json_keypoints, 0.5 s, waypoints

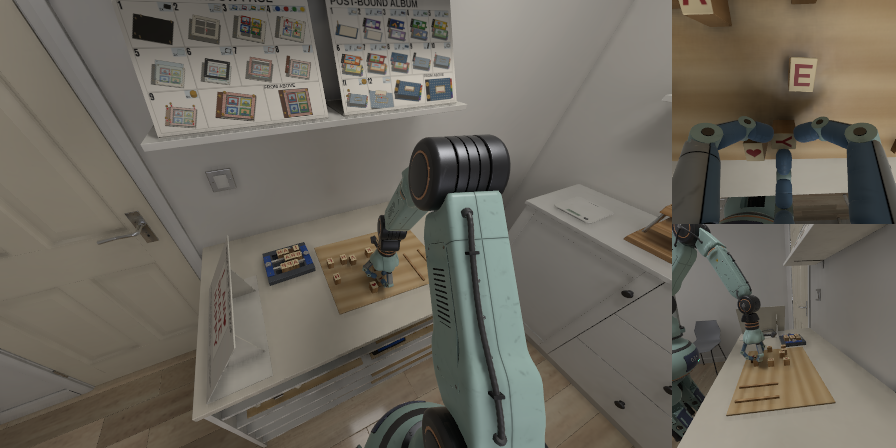R 437 -162 35, 1 0 -100, -57 -82 0, 25, tips 0 -21 132, 18 10 132, -17 10 132. Base. Camera 47 177 722, 70 -29 -65, -39 -92 0
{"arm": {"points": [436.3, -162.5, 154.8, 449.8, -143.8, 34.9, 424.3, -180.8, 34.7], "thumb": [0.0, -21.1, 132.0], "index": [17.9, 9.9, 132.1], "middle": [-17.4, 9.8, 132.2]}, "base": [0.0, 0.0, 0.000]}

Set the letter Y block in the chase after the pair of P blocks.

{"arm": {"points": [439.6, -164.1, 201.6, 449.2, -151.3, 81.8, 433.5, -177.2, 81.6], "thumb": [0.0, -15.1, 128.1], "index": [8.8, 4.8, 126.1], "middle": [-8.3, 4.7, 126.3]}, "base": [-0.1, 0.0, 0.000]}
